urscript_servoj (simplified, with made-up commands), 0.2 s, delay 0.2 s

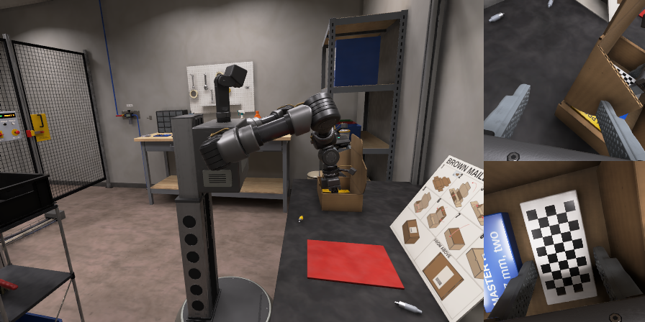R joints 112 3 -123 101 -57 6 10, 529 -55 16, 18 -1 -98, -7 -100 0, 63. L joints 107 45 -104 102 -35 12 -87, 617 147 166, 34 -68 -65, -90 -44 -1, 75. Torso joints 660. Base. Camera 281 -1149 476, -13 96 -24, 99 13 -5
right: servoj([1.9600, 0.0452, -2.1393, 1.7622, -0.9974, 0.1059, 0.1808])
right: rq_move(108)
left: servoj([1.8613, 0.7847, -1.8162, 1.7860, -0.6041, 0.2143, -1.5146])
left: rq_move(82)
set_torso([0.660])
set_base([0.000, 0.000, 0.0000])

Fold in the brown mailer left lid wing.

right: servoj([1.9530, 0.0441, -2.1420, 1.7597, -0.9934, 0.1016, 0.1798])
left: servoj([1.8378, 0.6456, -1.8226, 1.5834, -0.5918, 0.4720, -1.6957])
left: rq_move(124)
set_base([0.000, 0.000, -0.0001])
